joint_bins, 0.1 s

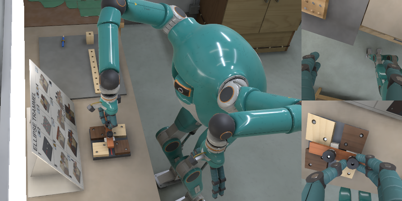R joints 147 33 -114 89 126 -64 156, 490 31 71, -1 0 -100, 5 -100 0, 16, tips 0 -17 146, 12 16 146, -12 17 147. L joints 68 132 -30 106 -53 95 -78, 353 463 238, 0 0 -100, 0 -100 0, 126, tips 0 75 145, 12 -74 147, -12 -74 147. Torso joints 375. Base. Camera 929 986 1339, -37 -57 -73, -89 46 9

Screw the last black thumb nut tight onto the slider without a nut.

128 128 128 128 128 128 128 46 128 126 128 128 129 128 128 129 128 128 128 128 128 128 128 128 255 128 128 128 128 128 128 128 128 128 128 128 128 128
